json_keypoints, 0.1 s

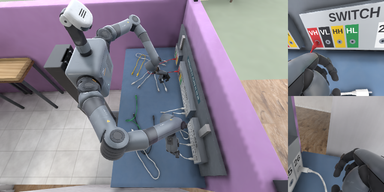R 546 -419 124, 41 -6 -91, -26 -97 -5, 6, tips 18 30 107, 25 62 108, 6 44 75, -13 41 67. L 524 161 49, 15 -38 -91, -85 -52 7, 6, tips 18 -31 107, 25 -62 109, 6 -44 75, -13 -40 67. Base. Camera 372 -569 984, -3 53 -85, 100 -1 -4
{"right": {"points": [495.9, -412.1, 232.7, 549.0, -406.5, 124.4, 542.3, -432.0, 123.0], "thumb": [17.5, 30.1, 107.4], "index": [25.4, 62.3, 108.4], "middle": [5.6, 43.7, 75.3], "ring": [-13.1, 40.5, 66.5]}, "left": {"points": [505.8, 206.5, 158.4, 513.2, 154.5, 49.8, 535.3, 167.9, 48.0], "thumb": [17.8, -30.8, 107.2], "index": [25.4, -62.4, 108.7], "middle": [5.6, -43.8, 74.9], "ring": [-13.1, -39.8, 66.6]}, "base": [0.0, 0.0, 0.000]}

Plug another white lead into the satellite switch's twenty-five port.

{"right": {"points": [459.9, -461.0, 245.1, 510.3, -443.1, 136.9, 508.8, -469.3, 135.0], "thumb": [17.5, 29.5, 107.9], "index": [25.6, 62.3, 108.5], "middle": [5.6, 43.7, 75.4], "ring": [-13.2, 40.6, 66.5]}, "left": {"points": [508.9, 202.8, 150.5, 514.5, 150.5, 41.8, 536.9, 163.1, 40.0], "index": [25.3, -62.5, 108.7], "middle": [5.6, -43.5, 74.5], "ring": [-13.4, -39.8, 66.7]}, "base": [-0.1, 0.0, 0.000]}
